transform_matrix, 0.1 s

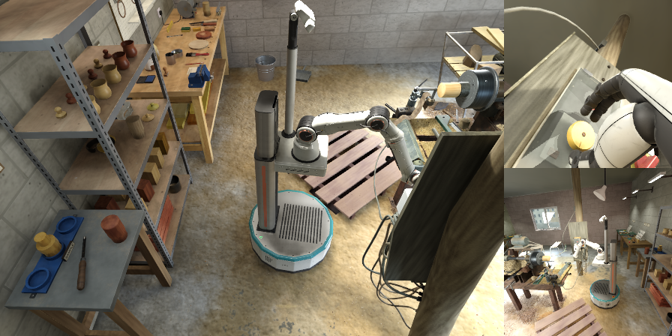R 691 -330 245, 16 -99 0, 2 0 100, 62, tips 21 25 177, 34 108 178, 9 109 178, -14 58 92, -30 56 83. Base. Camera 84 -1329 1387, -18 67 -72, 98 20 -5
matrix: 0.987 0.018 0.159 0.691 0.159 -0.002 -0.987 -0.330 -0.017 1.000 -0.005 0.245; gripper: 0.062; thumb: 0.021 0.025 0.177; index: 0.034 0.108 0.178; middle: 0.009 0.109 0.178; ring: -0.014 0.058 0.092; little: -0.030 0.056 0.083
base: 0.000 0.000 0.000

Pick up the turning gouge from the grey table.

matrix: 0.984 0.086 0.155 0.686 0.155 0.007 -0.988 -0.306 -0.086 0.996 -0.007 0.245; thumb: 0.020 0.024 0.177; index: 0.034 0.109 0.178; ring: -0.014 0.058 0.093; little: -0.030 0.056 0.084
